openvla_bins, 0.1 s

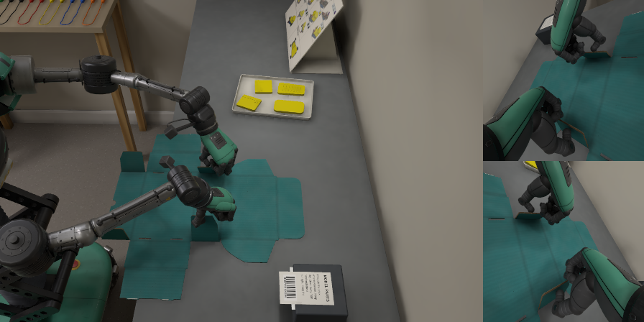R -74 147 1126, -13 73 67, 78 -34 52, 9, tips 16 16 107, 20 35 72, 6 44 74, -10 40 66, -21 39 59. L -71 33 1231, -11 60 79, -74 -58 33, 8, tips 16 -16 107, 20 -35 72, 6 -44 74, -10 -40 66, -22 -39 60. Base. Camera 973, -1 -68 -73

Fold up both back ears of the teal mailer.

128 128 135 128 130 130 24 128 128 128 128 128 128 128 128 128 128 128 128 128 128 128 128 135 129 128 126 126 24 128 128 128 128 128 128 128 128 128 128 128 128 128 128 128 128 128 128
